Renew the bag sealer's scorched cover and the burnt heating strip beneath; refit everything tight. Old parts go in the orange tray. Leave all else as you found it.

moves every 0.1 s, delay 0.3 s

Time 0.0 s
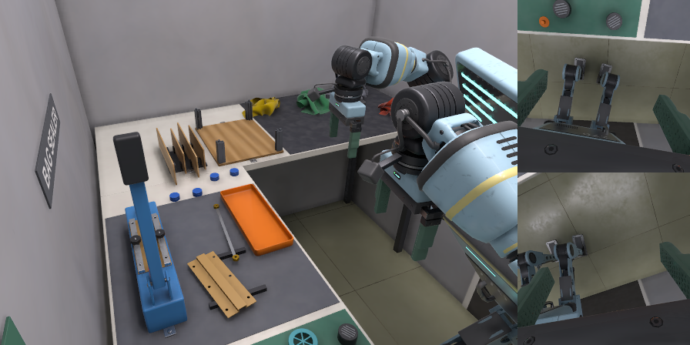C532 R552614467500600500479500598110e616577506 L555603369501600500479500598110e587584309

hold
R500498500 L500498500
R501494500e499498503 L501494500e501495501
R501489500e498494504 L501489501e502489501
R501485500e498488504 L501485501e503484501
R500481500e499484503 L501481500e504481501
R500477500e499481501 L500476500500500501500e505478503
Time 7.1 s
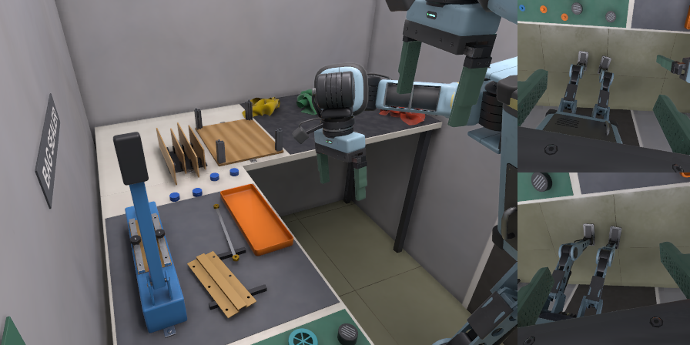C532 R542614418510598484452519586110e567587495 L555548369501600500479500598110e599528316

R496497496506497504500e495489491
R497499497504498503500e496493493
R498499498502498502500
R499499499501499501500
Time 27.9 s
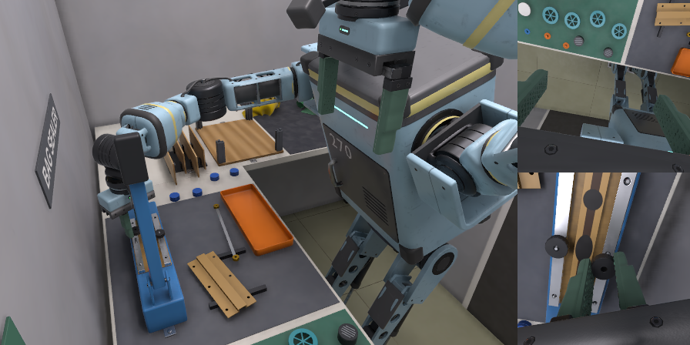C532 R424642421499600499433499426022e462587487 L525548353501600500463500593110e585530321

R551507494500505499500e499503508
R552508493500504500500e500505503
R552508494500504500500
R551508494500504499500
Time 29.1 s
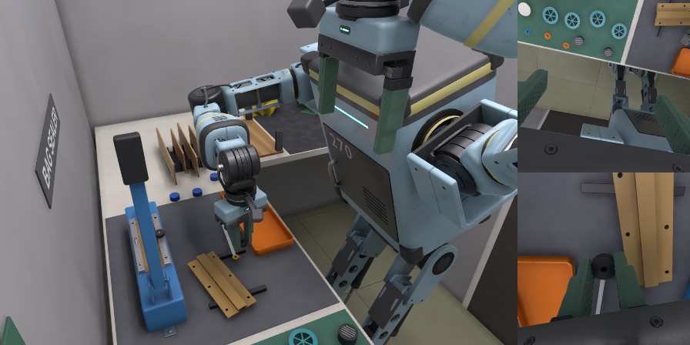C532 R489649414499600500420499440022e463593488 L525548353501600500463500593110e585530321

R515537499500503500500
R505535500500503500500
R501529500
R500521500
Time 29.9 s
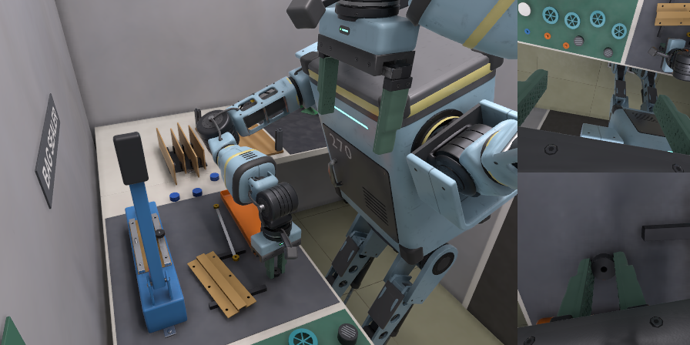C532 R506672413500600500415500447022e469608479 L525548353501600500463500593110e585530321

R500502500
R500503500
L500500500
hold
hold
R499502500500500500511
R499501500
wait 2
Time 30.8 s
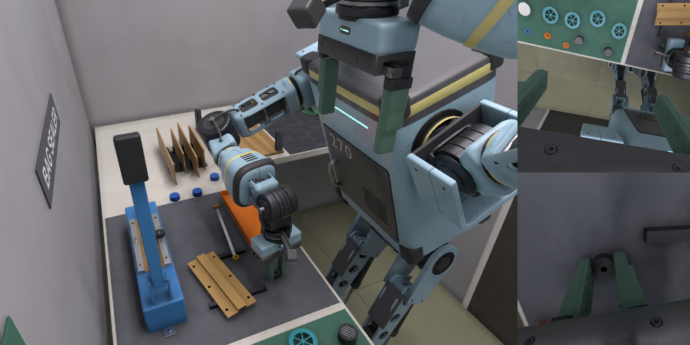C532 R506673413500600500415500447022e470609479 L525548353501600500463500593110e585530321

hold
R501493500e498493499
R500484500
R500471499500501499500
R498460500501502498490
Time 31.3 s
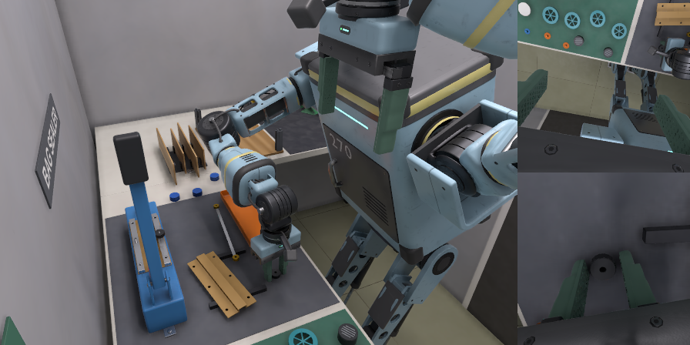C532 R506673413500600500415500447033e470609480 L525548353501600500463500593110e585530321

R488455501501503498500
R476459503501503498500
R463470505501503497500
R453481505501502497500
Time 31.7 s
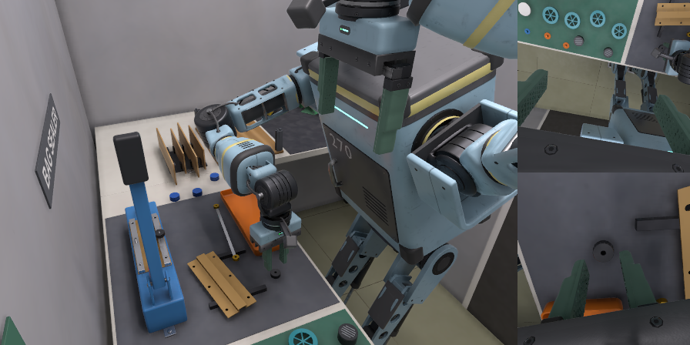C532 R506664413500600500415500447033e468603479 L525548353501600500463500593110e585530321

R449488506501502498500
R448491506501502498500e495488515
R447492506501503498500
R448493507501503499500
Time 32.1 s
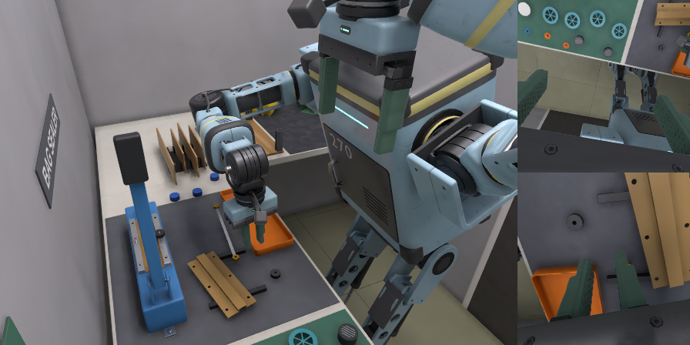C532 R491647414505600501413505451023e464595486 L525548353501600500463500593110e585530321

R448493507501502499500
R448493506501502498500
R448493506501502498500
R448493506502502499500
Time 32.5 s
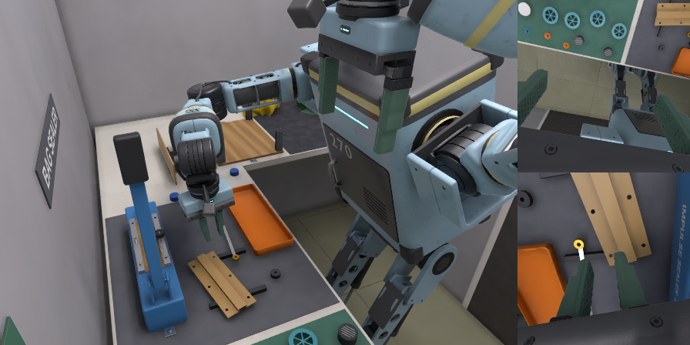C532 R470644416508600502411508455023e462591492 L525548353501600500463500593110e585530321

R450493506502503499500
R452494505501503499500
R458498505501502499500
R465503504
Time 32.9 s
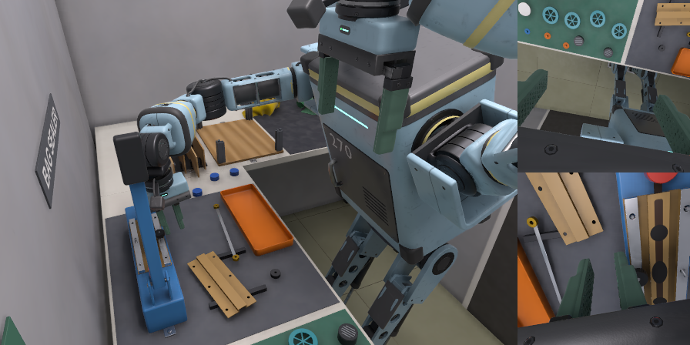C532 R444640419511599504410512458023e462588489 L525548353501600500463500593110e585530321

R474507502501501500500
R485511501501502500500
R495512500
R499507500
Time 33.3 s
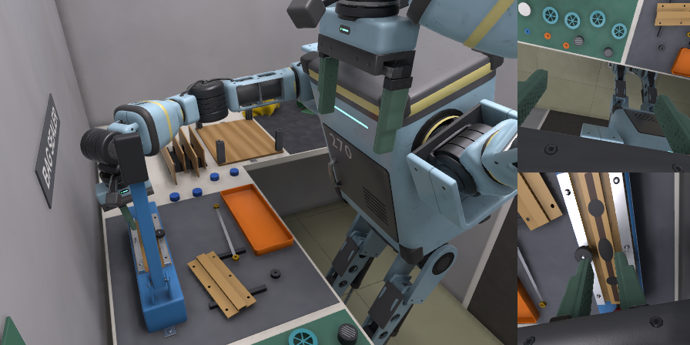C532 R426638420513599505409514461023e465586479 L525548353501600500463500593110e585530321

hold
hold
hold
R500505499
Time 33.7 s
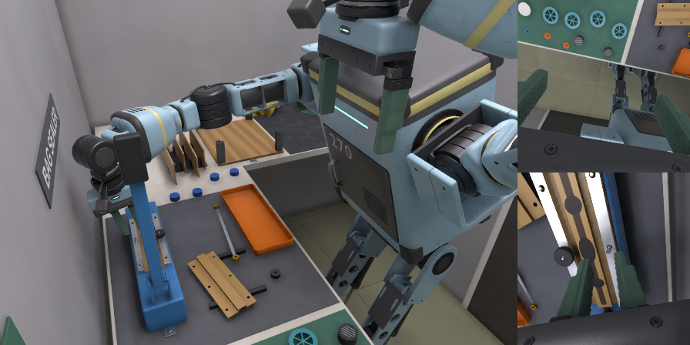C532 R421642421514599505408515463023e467587473 L525548353501600500463500593110e585530321

R500511499
R500519500
R500524500
R500520499
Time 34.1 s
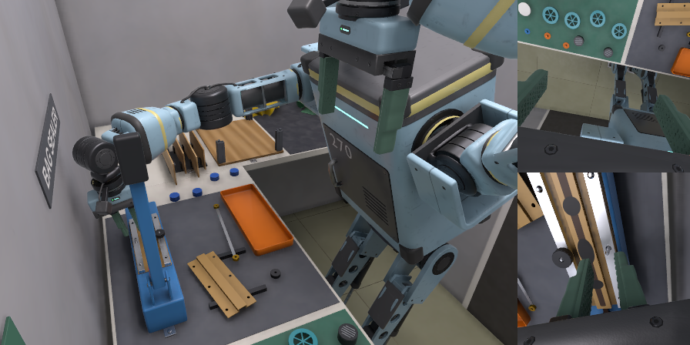C532 R421644421514599505408515463023e467587473 L525548353501600500463500593110e585530321

R500513500
R499506500
hold
hold
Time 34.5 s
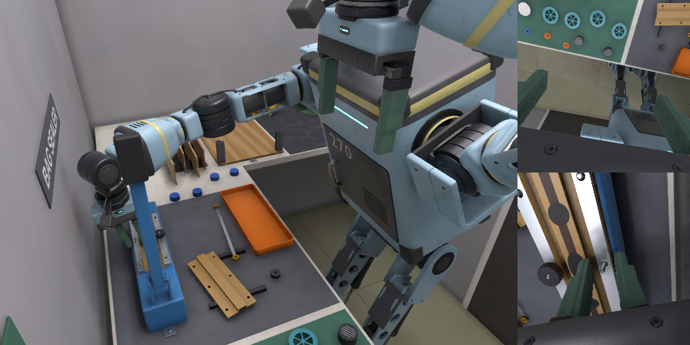C532 R420652421514599505408515463023e468591471 L525548353501600500463500593110e585530321

hold
R500502500500500500477
hold
hold
hold
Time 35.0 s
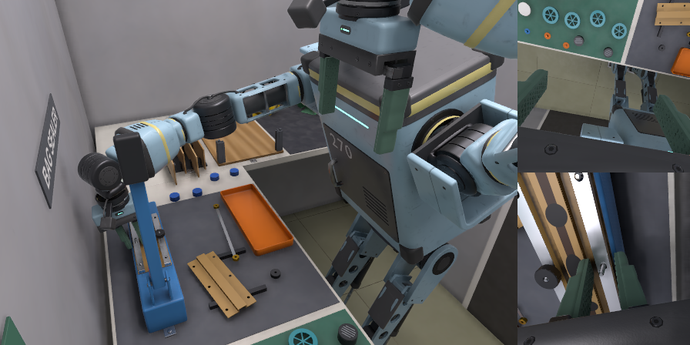C532 R420653421514599505408515463023e469592470 L525548353501600500463500593110e585530321

R499503500
hold
hold
R500501500
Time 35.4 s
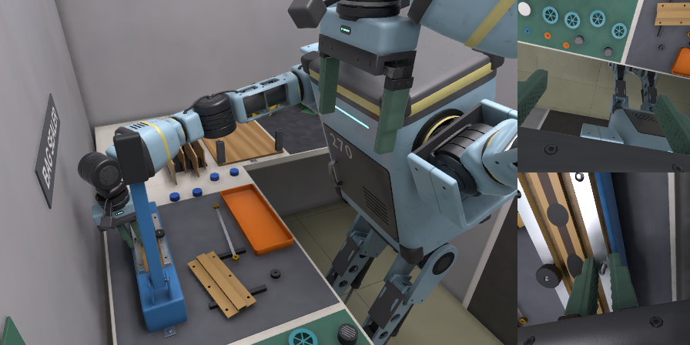C532 R421652421514599505408515463014e469592470 L525548353501600500463500593110e585530321

R500499500
R499493500
R500486500
R500477500e495485506
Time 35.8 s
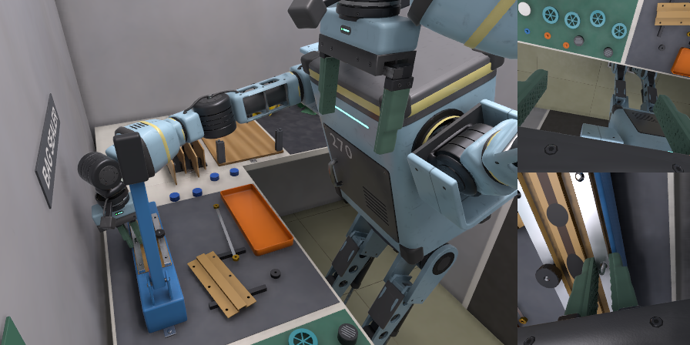C532 R420652420514599505408515463013e469592470 L525548353501600500463500593110e585530321

R501473502e494483511
R506480508e491491526
R513492515500500501500e487500540
R516498519e489503543
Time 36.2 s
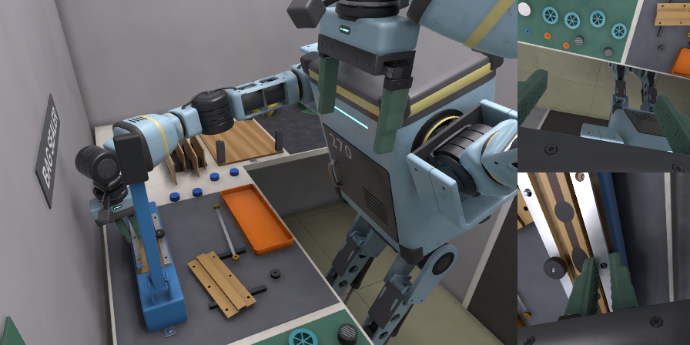C532 R420647420514599505408515462013e467588472 L525548353501600500463500593110e585530321

R519498521499500500500e492502543
R525500526499500500500
R529502532499500501500
R532504535
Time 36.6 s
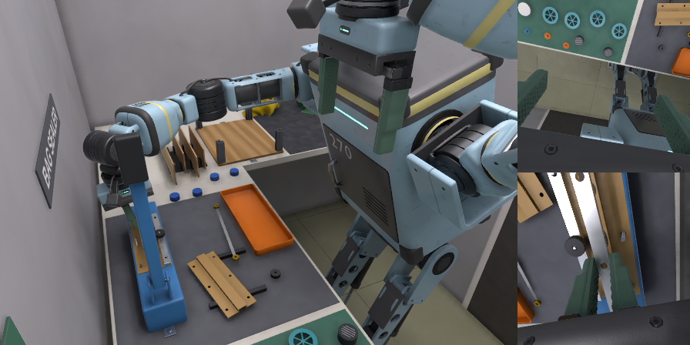C532 R425641426512599506408513463013e462587487 L525548353501600500463500593110e585530321

R533505537500500501500
R532511536500500501500
R530519533e509506540
R524529525500500501500
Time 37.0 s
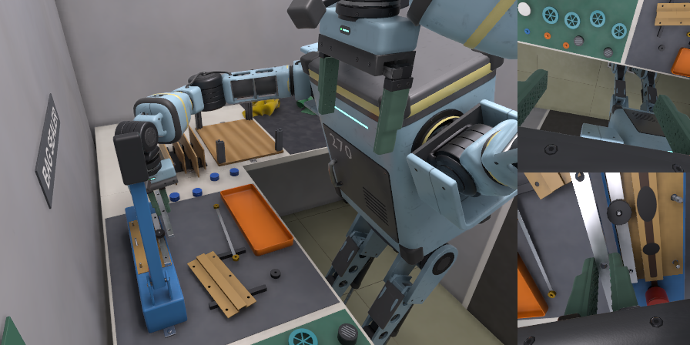C532 R438642440511599504408511463013e461589509 L525548353501600500463500593110e585530321

R516537517
R508541509
R502537502499500501500
R500532500
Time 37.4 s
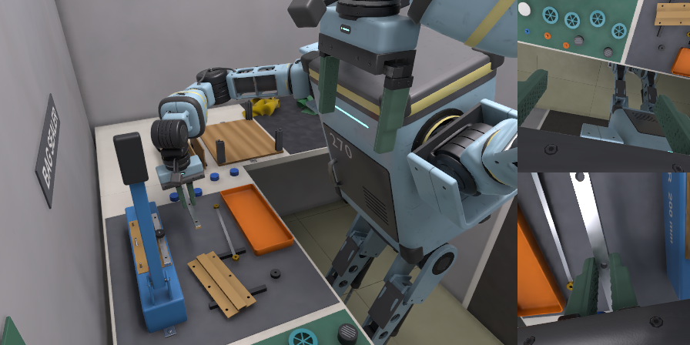C532 R449648453509600504408510463013e464592527 L525548353501600500463500593110e585530321

R500526500
R500517500
R500512500
hold
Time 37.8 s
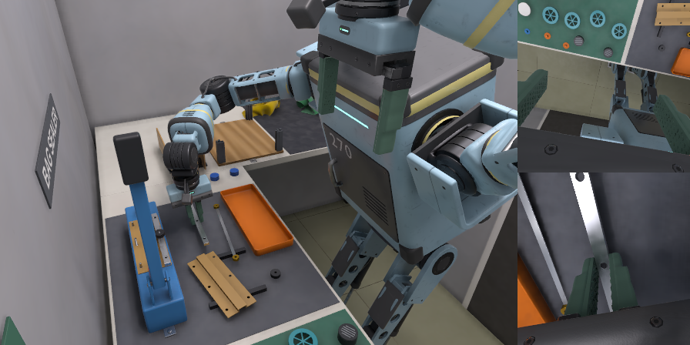C532 R452667456508600503408508463013e466600528 L525548353501600500463500593110e585530321

hold
R500501500500500500510
R500501500500500500509
hold
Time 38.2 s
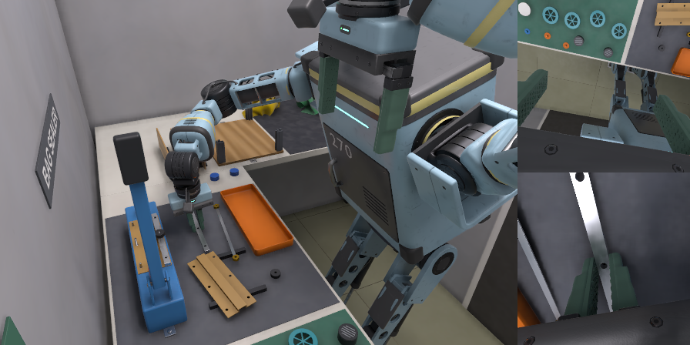C532 R452672456508600503408508463013e467602528 L525548353501600500463500593110e585530321

hold
hold
hold
hold
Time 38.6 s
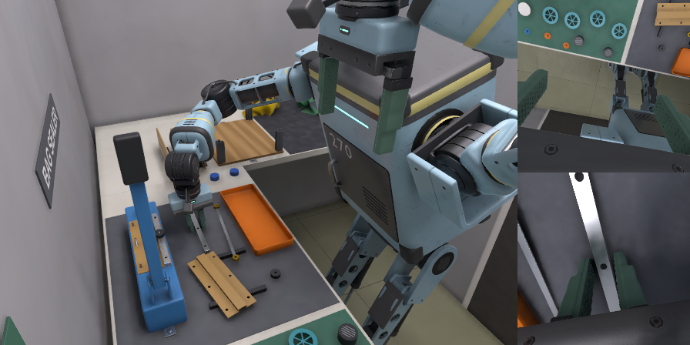C532 R452672456508600503408508463022e467603528 L525548353501600500463500593110e585530321

hold
R500494500
R500486500501502501517
R500477500501508501500e497487503
R500470499500514501500
R499466500500517502500
R499465499501519502500
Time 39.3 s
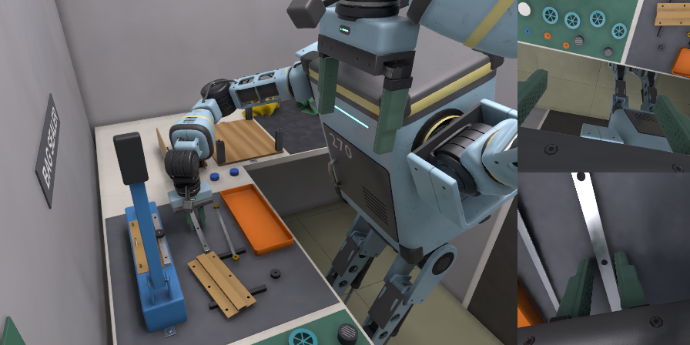C532 R452670456507600503407508464031e466601528 L525548353501600500463500593110e585530321

R497468495501519501500
R495472491501518501500
R492477487501518501500
R489481483500519501500
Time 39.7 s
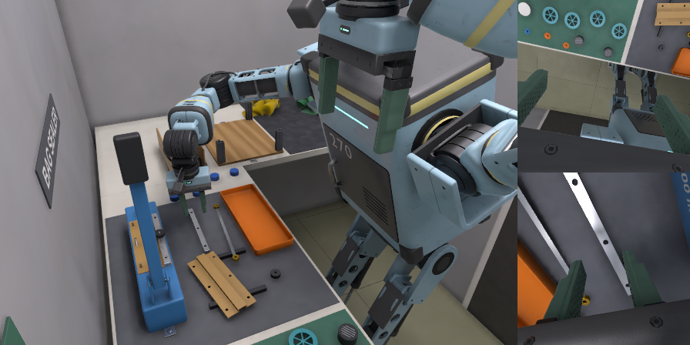C532 R452655456505600502401505488039e465595530 L525548353501600500463500593110e585530321

R486485479500519502500e493491478
R485488476500519502500
R483492472500519502500
R482494470500518502500
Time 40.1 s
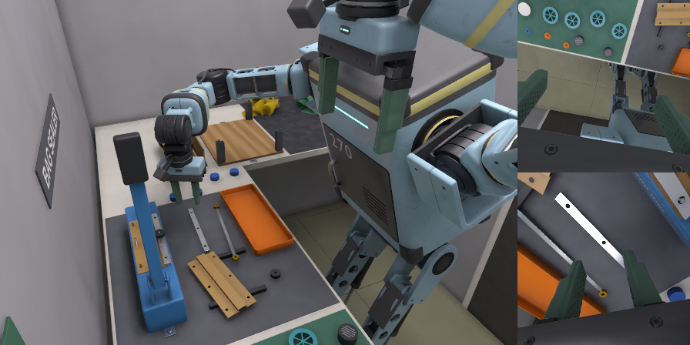C532 R449644451504600501402504517039e463591525 L525548353501600500463500593110e585530321

R481495469500518502500
R481496471500518501500
R484501475499518501500
R488505480499516502500
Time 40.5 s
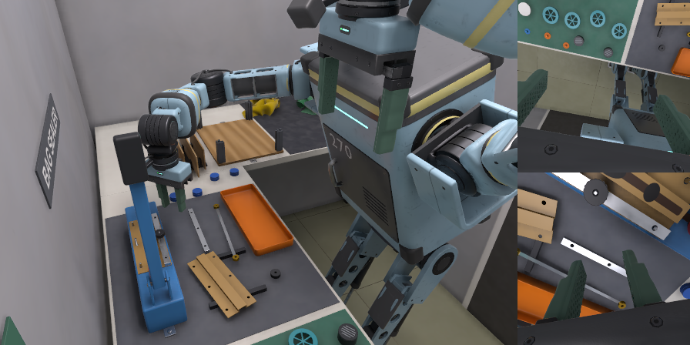C532 R442640438502600501410501545039e461589512 L525548353501600500463500593110e585530321

R493508489500511502500
R497508496500507501500
R499505500
R500502500
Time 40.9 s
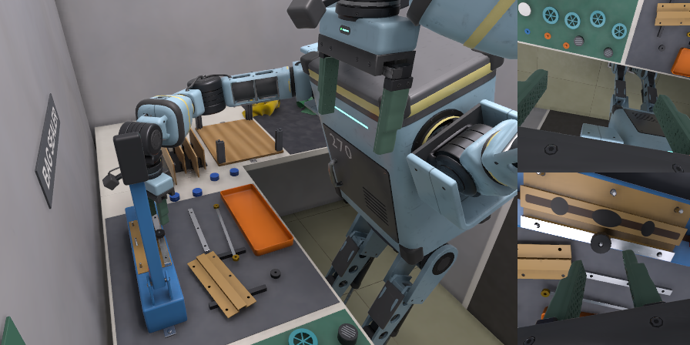C532 R435640428501600500424501565039e461589499 L525548353501600500463500593110e585530321

hold
hold
R501504500
R501509501
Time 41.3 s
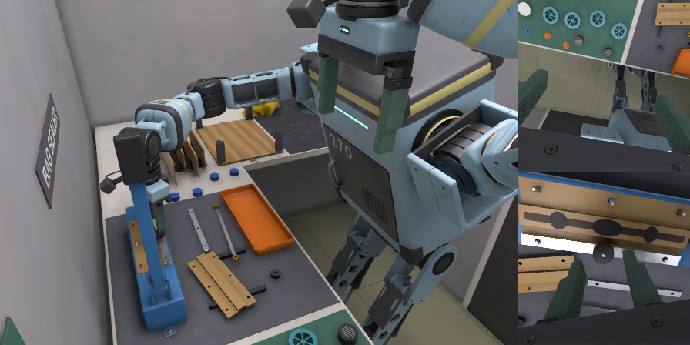C532 R434642426499600500430500572039e461590498 L525548353501600500463500593110e585530321

R501515501499500500500e501504503
R501518501
R501516501
R501512500
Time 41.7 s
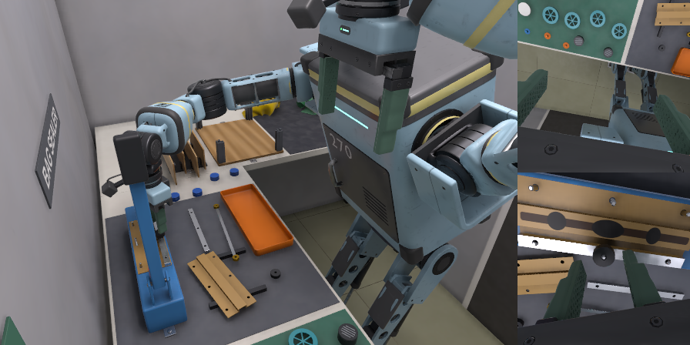C532 R434645426499600499430500571039e461591498 L525548353501600500463500593110e585530321

R500505499
hold
hold
R500500501500500500461
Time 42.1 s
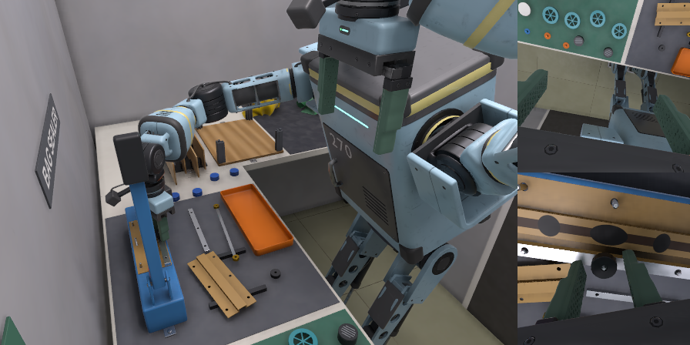C532 R434651426500600499430501571039e462594499 L525548353501600500463500593110e585530321

hold
R500500500
hold
hold
hold
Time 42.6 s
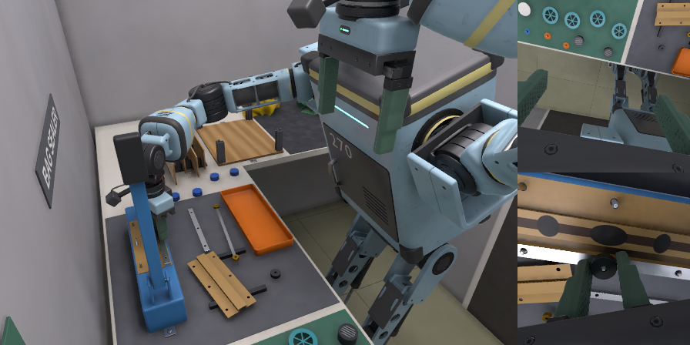C532 R434651426499600499430500571027e462594499 L525548353501600500463500593110e585530321

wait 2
R500500500500478500500
R500500500500454500500
R500500500500446501500
R500500500500446501500e498494500
R500500500500446500500
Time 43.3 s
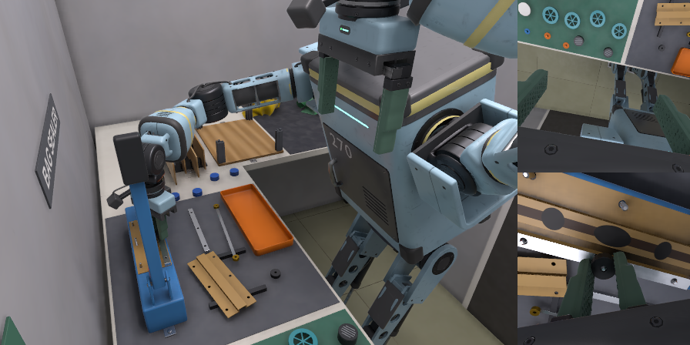C532 R434651426500600499415500553022e462594499 L525548353501600500463500593110e585530321

R500500500500446500500
R500500500500446501500
R500500499500449501500
R499500499500469500500e500496500
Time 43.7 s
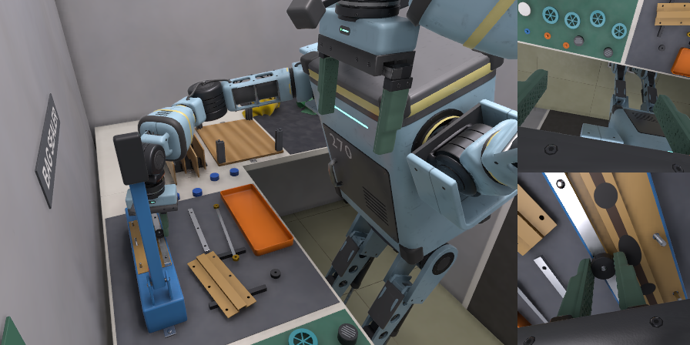C532 R434651426500600499401499483022e461592499 L525548353501600500463500593110e585530321

R499500499500490500500
hold
hold
R500500500500500501510
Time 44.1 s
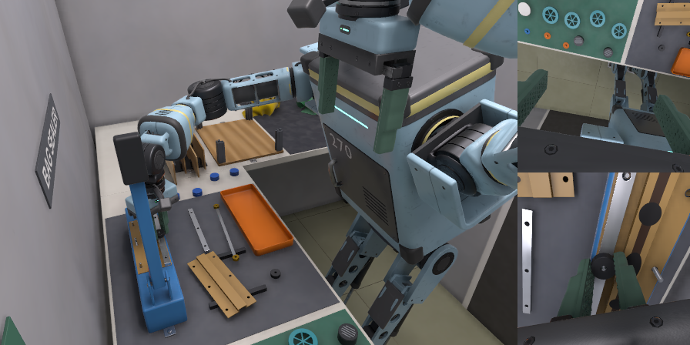C532 R434651426500600499435499424022e461592499 L525548353501600500463500593110e585530321

R500500500500500501505
hold
hold
R502500496500503500500
R506499489500506500500
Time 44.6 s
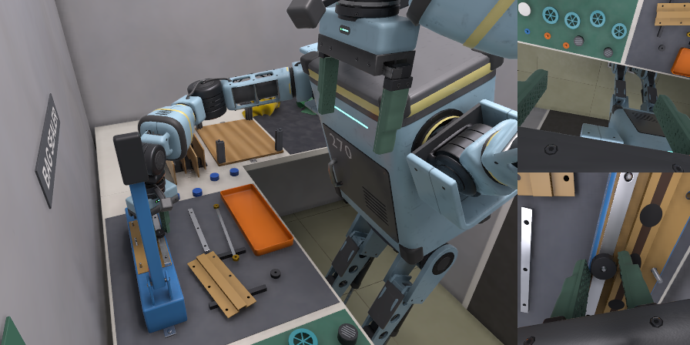C532 R434651426499600499435499424032e461591499 L525548353501600500463500593110e585530321

R501500494500508500500
R487500510499509500500
R482500520499510500500
R492500516500510500500
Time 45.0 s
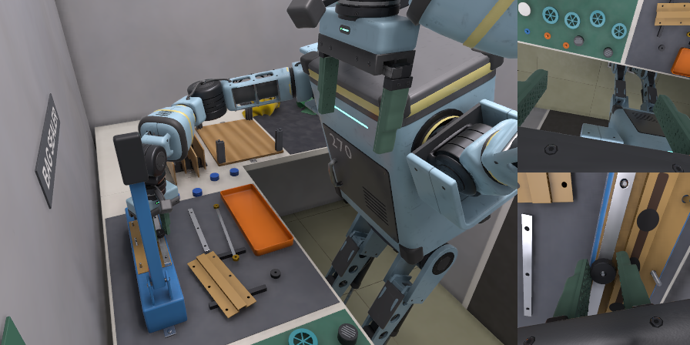C532 R435651425499600499433499426027e461592497 L525548353501600500463500593110e585530321

R508500501500509500500
R518500482500509501500
R515499476500507500500
R506499483500504499500
